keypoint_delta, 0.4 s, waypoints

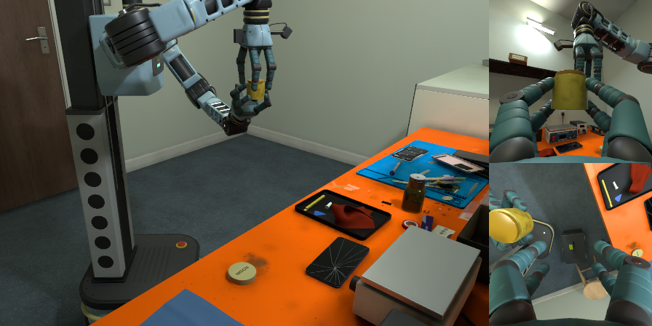R 28 173 936, 0 100 1, 35 1 -94, 64, tips 19 -40 131, 19 40 131, -19 40 131, -19 -40 131. L 31 222 1042, 26 -64 -72, -94 0 -34, 37, tips 19 26 130, 19 -28 131, -19 -27 131, -19 26 131. Camera 465, 0 39 92, 100 -1 0

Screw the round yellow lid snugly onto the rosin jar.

R489575356498501500501499492t500500500i500500500m500501500r500500500 L500500500514499506486499496t500471488i500545475m500545475r500457476
